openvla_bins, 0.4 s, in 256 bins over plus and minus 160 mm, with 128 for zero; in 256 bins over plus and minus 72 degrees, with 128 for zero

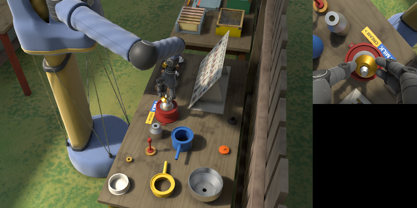R 56 -39 1974, -11 76 64, -48 -61 63, 44, tips 0 -31 175, 15 34 177, -15 37 178. Base. Camera 1507, -4 -71 -71

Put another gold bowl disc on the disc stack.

131 141 143 135 138 118 29 128 127 129 128 127 129 128 129 129 128 128 128
